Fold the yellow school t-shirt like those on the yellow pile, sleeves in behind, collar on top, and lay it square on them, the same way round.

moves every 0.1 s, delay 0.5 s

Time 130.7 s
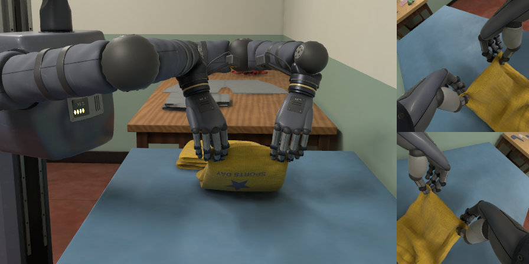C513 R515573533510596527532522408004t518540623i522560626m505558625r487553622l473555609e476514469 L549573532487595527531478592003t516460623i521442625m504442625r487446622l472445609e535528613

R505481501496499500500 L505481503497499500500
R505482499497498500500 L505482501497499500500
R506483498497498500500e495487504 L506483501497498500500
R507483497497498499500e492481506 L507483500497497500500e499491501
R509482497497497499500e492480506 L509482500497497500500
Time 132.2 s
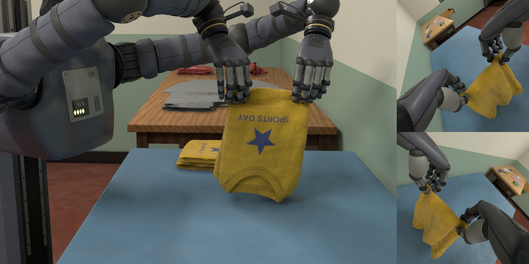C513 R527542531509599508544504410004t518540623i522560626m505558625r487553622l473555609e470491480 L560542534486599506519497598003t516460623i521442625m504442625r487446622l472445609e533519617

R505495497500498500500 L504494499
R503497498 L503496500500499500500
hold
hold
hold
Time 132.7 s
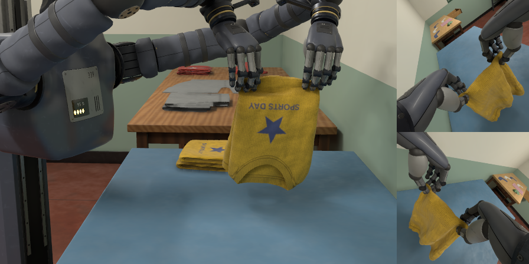C513 R531536528509599505549500413004t518541623i522560626m505558625r487553622l473555609e469490481 L564536534486599502513500599003t516460623i521442625m504442625r487446622l472445609e533516615

hold
hold
hold
hold
hold
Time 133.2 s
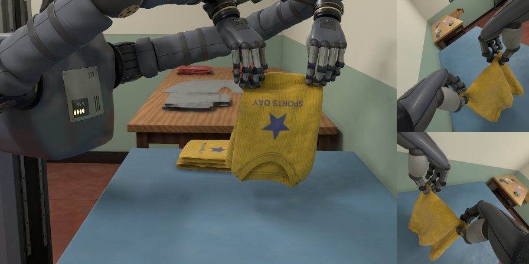C513 R532535528509599506550501414004t518541623i522560626m505558625r487553622l473555609e469490481 L565535534486599502512500599003t516460623i521442625m504442625r487446622l472445609e533516614

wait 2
R502498497499499500500 L502499499499498499500
R505497495498497499500 L504497498498497499500
R507495492497495499500 L506495497497495499500
R509494490497494499500 L508494497497494499500
R511493488497493499500 L509493497496493499500
R513493487496492499500e496497495 L510493496496493499500
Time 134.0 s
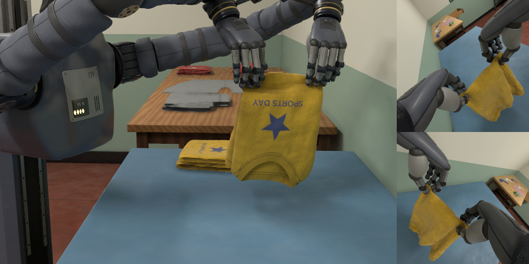C513 R533535527509600505551500414004t518541623i522560626m505558625r487553622l473555609e469490481 L566535534486599501511500599003t516460623i521442625m504442625r487446622l472445609e533516614

R514493487495492498500 L511493496496492499500
R514492486495492498500 L511492496496491498500
R514492485496492498500 L511492496495491498500
R514492486496491498500 L511492495495492498500e498495504
R514492487496492498500 L510493495496492498500e499495502
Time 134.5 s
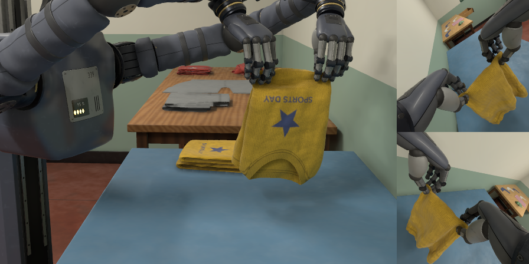C513 R538532522510600500561494421004t518541623i522560626m505558625r487553622l473555609e468489478 L570532532488599493500507600003t516460623i521442625m504442625r487446622l472445609e533516615

R513493488497493498500 L509492496496492498500
R511494489497493498500 L508494497497493498500
R510495491497494498500 L506495497497494498500
R508496493498496498500 L504496497498496498500
R505497495499497499500 L503497498499497499500
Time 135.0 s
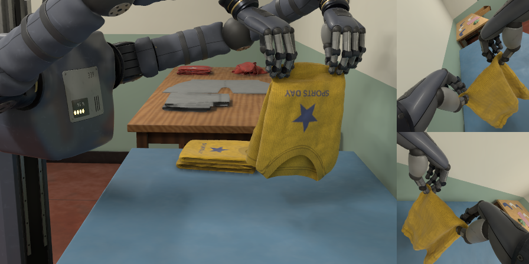C513 R546527514513599494572486432003t519541623i522560626m505558625r487553622l473555609e466489474 L576527529493598484484515598003t516460623i521442625m504442625r487446622l472445609e532514616

R502498497499498499500 L502498499
hold
hold
hold
hold
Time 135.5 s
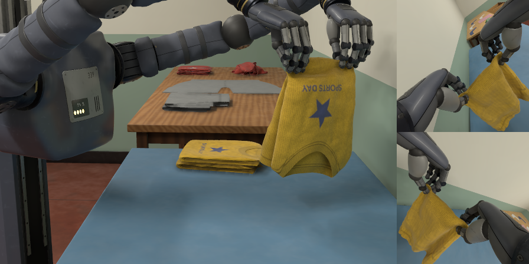C513 R551525509517598491578481440003t519541623i522560626m505558625r487553622l473555609e466490472 L580525527497598479475520595003t516460623i521442625m504442625r487446622l472445609e532514617

hold
hold
hold
B500500502
B500500510
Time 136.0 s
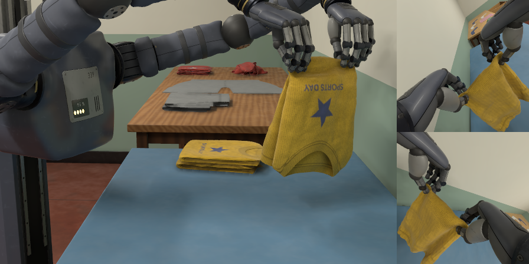C513 R551525509517598490578480441003t519541623i522560626m505558625r487552622l473555609e466490471 L580525527497598479475520595003t516460623i521442625m504442625r487446622l472445609e532513617

B500500523
R500499502 L500500502 B500500537
B500500548
R500499503 L500500503 B500500558
L500499502 B500500565
B500500571
R499500501 B500500574
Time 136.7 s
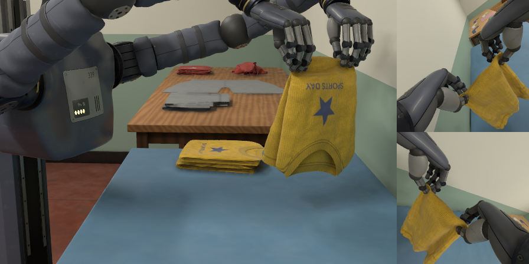C513 R554525515518598492581481444003t519541623i522560626m505558625r487552622l473555609e471490475 L581525534498598479471519594003t516460623i521442625m504442625r487446622l472445609e528514624

L499500501 B500500576
B500500575
B500500573
B500500567
R500499499 L500499499 B500500560
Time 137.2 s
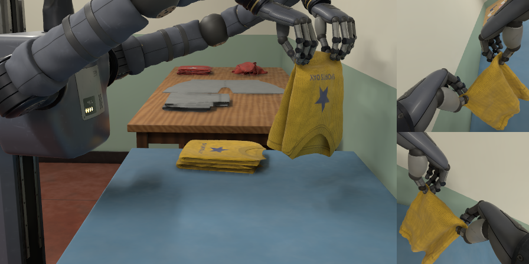C513 R561525550519598496591481465003t520541623i522560626m505558625r487552622l473555609e491490492 L583525575503598479449520584003t515460623i521442625m504442625r487446622l472445609e509514651

Rm500493497 B500500551
B500500540
R500500498 L500499498 B500500528
B500500515
R501499497 L501500497
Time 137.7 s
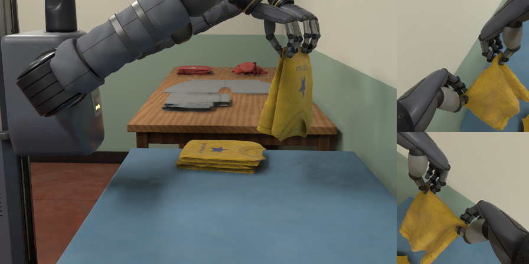C513 R557525594520598501598480493003t520541623i522560626m505558625r487552622l473555609e506490515 L571525625509598481427520566003t515460623i521442625m504442625r487446622l472445609e482514674

hold
R500500498
hold
hold
hold
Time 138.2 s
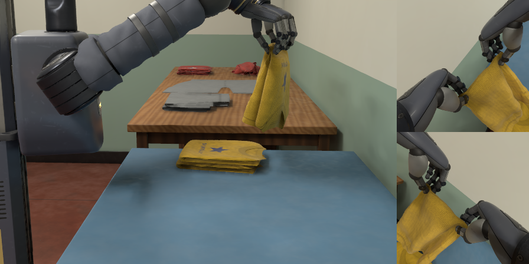C513 R554525607520598503598480502003t520541623i522560626m504557625r487552622l473555609e510490524 L565525639511598482421520559003t515460623i521442625m504442625r487446622l472445609e471514679

hold
hold
hold
hold
hold
